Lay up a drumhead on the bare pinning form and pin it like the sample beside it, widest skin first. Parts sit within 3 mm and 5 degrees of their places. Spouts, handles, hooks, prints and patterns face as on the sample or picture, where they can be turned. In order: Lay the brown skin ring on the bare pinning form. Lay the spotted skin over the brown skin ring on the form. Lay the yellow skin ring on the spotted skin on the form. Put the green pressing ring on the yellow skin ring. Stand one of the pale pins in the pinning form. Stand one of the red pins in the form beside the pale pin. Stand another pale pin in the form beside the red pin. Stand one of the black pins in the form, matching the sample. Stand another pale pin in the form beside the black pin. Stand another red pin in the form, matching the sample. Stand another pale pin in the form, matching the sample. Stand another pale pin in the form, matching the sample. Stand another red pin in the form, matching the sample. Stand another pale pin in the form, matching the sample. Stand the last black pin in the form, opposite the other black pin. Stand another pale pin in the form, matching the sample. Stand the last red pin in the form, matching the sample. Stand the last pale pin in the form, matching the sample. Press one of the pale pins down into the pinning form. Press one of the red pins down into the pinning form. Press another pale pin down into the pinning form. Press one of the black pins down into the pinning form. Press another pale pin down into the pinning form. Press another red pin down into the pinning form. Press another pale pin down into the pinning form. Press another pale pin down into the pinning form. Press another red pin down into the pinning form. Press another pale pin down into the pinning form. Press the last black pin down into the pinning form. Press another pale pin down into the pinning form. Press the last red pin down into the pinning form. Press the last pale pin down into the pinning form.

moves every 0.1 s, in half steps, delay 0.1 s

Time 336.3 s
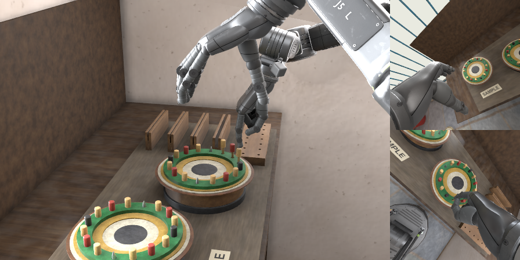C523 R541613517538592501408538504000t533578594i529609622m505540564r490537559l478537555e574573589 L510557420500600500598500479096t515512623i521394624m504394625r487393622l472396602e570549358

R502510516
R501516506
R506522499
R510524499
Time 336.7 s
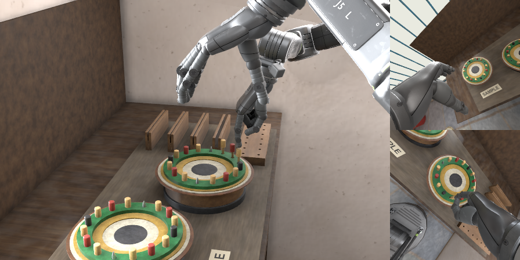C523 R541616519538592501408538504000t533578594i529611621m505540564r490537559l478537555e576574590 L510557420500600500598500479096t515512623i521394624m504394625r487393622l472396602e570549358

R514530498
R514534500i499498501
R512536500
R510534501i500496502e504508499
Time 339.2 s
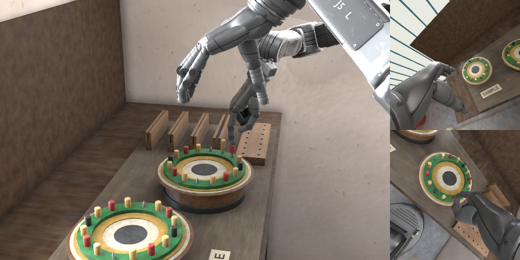C523 R538617526537593500407537504000t533578594i529611620m505540564r490537559l478537555e580573595 L510557420500600500598500479096t515512623i521394624m504394625r487393622l472396602e570549358

R516536502i500498501
R512536502
R508528501
R508522501i500497502
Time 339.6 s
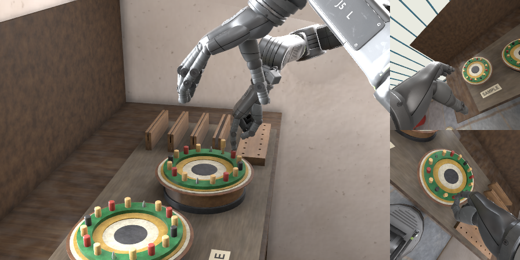C523 R539621526535594500406535504000t533578594i528611621m505540564r490537559l478537555e582575595 L511557420500600500598500479096t515512623i521394624m504394625r487393622l472396602e570549358

hold
hold
hold
R503512504i501498501
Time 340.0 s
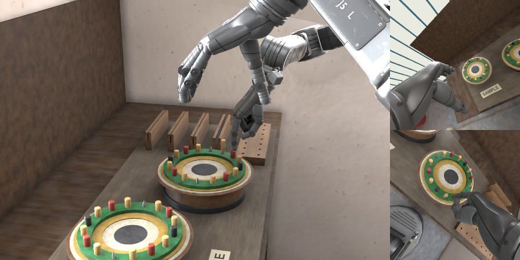C523 R539621526533594500406533504000t533578594i528611621m505540564r490537559l478537555e583575595 L511557420500600500598500479096t515512623i521394624m504394625r487393622l472396602e570549358

R496502503
R492490503i501498501
R492480503i501499500
R493468505i500499500
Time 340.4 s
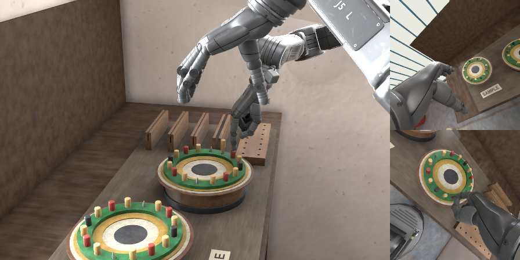C523 R538620526537593501407537504000t533578594i529609622m505540564r490537559l478537555e581574594 L510557420500600500598500479096t515512623i521394624m504394625r487393622l472396602e570549358

R491462509i500500499
R485468520e495476507
R476480530e500478512
R478492529
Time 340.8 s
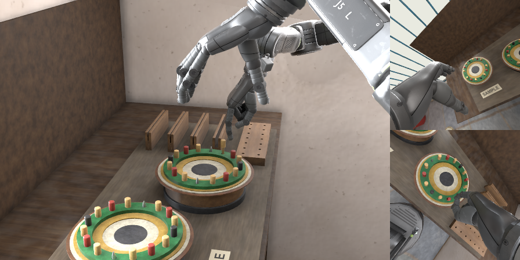C523 R534613530538592501408538504000t533578594i529609621m505540564r490537559l478537555e580570596 L510557420500600500598500479096t515512623i521394624m504394625r487393622l472396602e570549358

R483500523
R492510513
R499518504
R506522499
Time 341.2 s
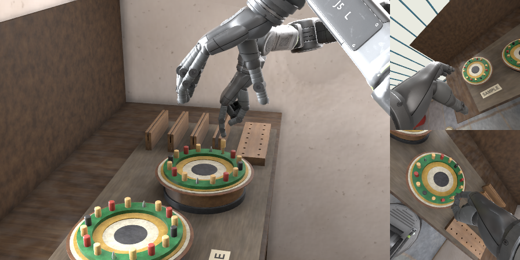C523 R531615533539592501408539504000t533578594i529609621m505540564r490537559l478537555e581570597 L510557420500600500598500479096t515512623i521394624m504394625r487393622l472396602e570549358

R510522499
R514528500
R514534502
R512538502i500499501
